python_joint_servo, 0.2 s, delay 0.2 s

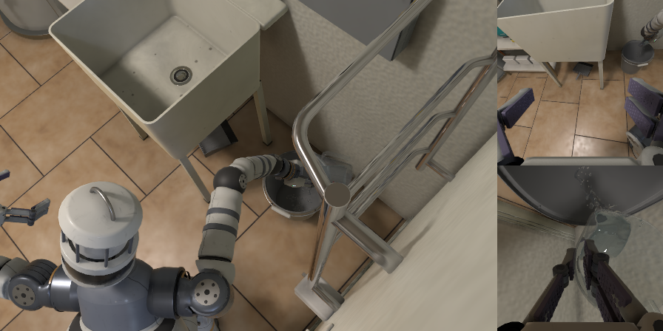R joints 132 1 -24 63 -38 -31 130, 535 -487 333, 1 -67 -74, 99 -8 8, 11. L joints 170 76 135 133 124 101 34, 312 233 850, 69 -32 -65, -54 -82 -18, 120. Torso joints 121. Camera 14 -420 1773, 37 12 -92, 6 -99 -10
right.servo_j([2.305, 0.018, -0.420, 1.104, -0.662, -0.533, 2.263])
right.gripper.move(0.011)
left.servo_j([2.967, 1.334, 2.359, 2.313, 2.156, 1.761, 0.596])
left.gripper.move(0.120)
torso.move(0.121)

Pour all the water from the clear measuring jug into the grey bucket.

right.servo_j([2.228, -0.062, -0.496, 1.070, -0.640, -0.599, 2.407])
right.gripper.move(0.000)
left.servo_j([2.966, 1.336, 2.359, 2.314, 2.156, 1.760, 0.595])
